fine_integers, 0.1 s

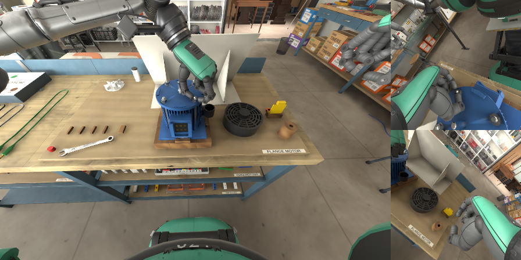R 381 -332 275, 1 0 -100, 98 18 1, 11, tips 17 28 106, 18 65 107, 7 43 74, -10 40 66, -21 39 60. L 436 -19 179, -1 0 -100, 54 84 -1, 6, tips 20 -31 107, 19 -60 108, 6 -44 64, -10 -41 57, -22 -41 52. Base. Head -2 43. Camera 144 -3 411, 63 -2 -78, -3 -100 0
38094,-33228,27536,20063,24123,110,1106,1745,2827,10618,1770,6527,10729,657,4339,7413,-981,4034,6611,-2119,3894,5976,43618,-1878,17938,-8817,-30060,51,566,2003,-3126,10661,1897,-5983,10838,646,-4401,6382,-975,-4074,5676,-2164,-4120,5151,0,0,0,-337,7487

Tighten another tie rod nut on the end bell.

38088,-33199,27544,20062,24123,107,1101,1734,2821,10585,1767,6540,10735,657,4341,7424,-985,4035,6624,-2047,3900,5935,43714,-1643,17852,-1835,-31346,-115,1451,1900,-2469,10665,1795,-6683,10840,646,-4350,6729,-974,-4076,5977,-2114,-3970,5351,0,8,4,-334,7488
